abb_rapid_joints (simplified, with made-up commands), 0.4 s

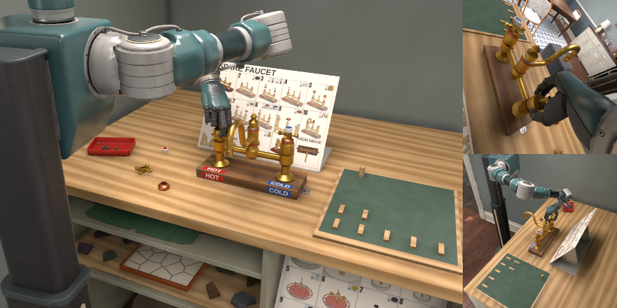R joints 93 31 -113 82 105 -106 -165, 495 -185 1003, -1 0 -100, -83 -56 1, 33, tips 15 20 124, 24 67 126, 7 69 125, -10 40 66, -21 39 59. Torso joints 801. Base. Camera -636 -498 1512, 87 22 -45, 25 -97 2
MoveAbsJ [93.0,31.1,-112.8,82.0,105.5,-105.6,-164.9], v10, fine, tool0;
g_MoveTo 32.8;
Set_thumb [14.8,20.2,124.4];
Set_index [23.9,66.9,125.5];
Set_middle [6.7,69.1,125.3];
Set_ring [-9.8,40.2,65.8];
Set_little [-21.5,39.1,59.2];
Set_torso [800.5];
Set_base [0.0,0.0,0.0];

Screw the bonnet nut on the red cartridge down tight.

MoveAbsJ [91.4,32.7,-110.7,77.6,112.5,-104.4,-152.8], v50, fine, tool0;
g_MoveTo 15.7;
Set_thumb [16.9,41.0,120.2];
Set_index [22.8,59.1,123.2];
Set_middle [5.6,61.9,123.0];
Set_ring [-9.7,40.2,61.0];
Set_little [-20.2,39.7,54.9];
Set_torso [801.4];
Set_base [0.2,0.0,0.0];
